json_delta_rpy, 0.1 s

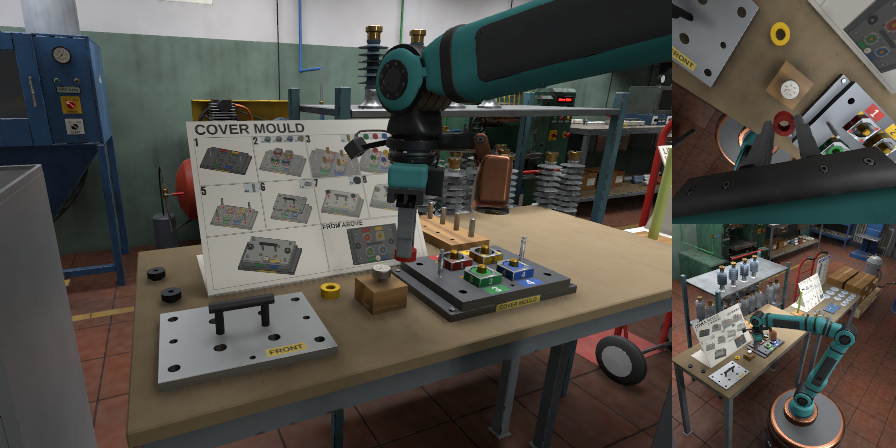R 462 1 108, 0 1 -100, 60 -80 -1, 29. Base. Camera 81 434 315, 75 -60 -30, -62 -78 1

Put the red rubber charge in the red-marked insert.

{"arm": {"position": {"x": 3.5, "y": -21.4, "z": 2.9}, "rotation": {"roll": -0.1, "pitch": 0.2, "yaw": 1.2}, "grip": 0.24}}
